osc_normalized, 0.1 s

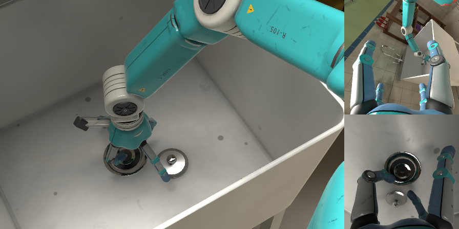R 424 -442 33, 0 0 -100, -50 -86 0, 38, tips 0 -26 111, 93 0 112, 0 26 111, -96 0 108. L 436 66 531, -16 -98 -7, -94 18 -31, 126, tips 0 73 123, 73 0 123, 0 -73 123, -73 0 123. Camera 201 48 1056, 14 -49 -86, -97 -25 -1

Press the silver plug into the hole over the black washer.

[-0.100, -0.002, 0.034, 0.000, 0.000, 0.000, 0.40, 0.000, 0.000, 0.000, 0.000, 0.000, 0.000, 0.000, 0.000, 0.000, 0.000, 0.000, 0.000, 0.000, 0.000, 0.000, 0.000, 0.000, 0.000, -1.00, 0.000, 0.000, 0.000, 0.000, 0.000, 0.000, 0.000, 0.000, 0.000, 0.000, 0.000, 0.000]
